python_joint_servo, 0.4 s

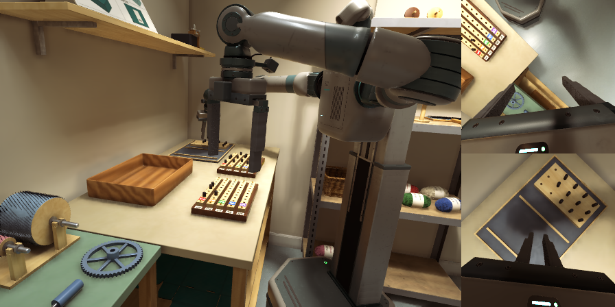R joints 86 71 -99 97 69 -82 -74, 574 -596 888, 7 -31 -95, -97 -23 0, 25. L joints 98 62 -85 92 -86 101 -119, 603 458 1066, 0 0 -100, -50 87 0, 128. Torso joints 710. Base. Camera 708 1022 1229, -17 -95 -26, -99 16 5
right.servo_j([1.499, 1.231, -1.721, 1.685, 1.200, -1.435, -1.284])
right.gripper.move(0.025)
left.servo_j([1.703, 1.078, -1.489, 1.608, -1.497, 1.762, -2.076])
left.gripper.move(0.128)
torso.move(0.710)
base.move(0.000, 0.000, 0.000)

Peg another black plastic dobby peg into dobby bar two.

right.servo_j([1.483, 1.314, -1.735, 1.435, 1.228, -1.256, -1.693])
left.servo_j([1.701, 1.077, -1.490, 1.608, -1.498, 1.760, -2.076])
torso.move(0.712)
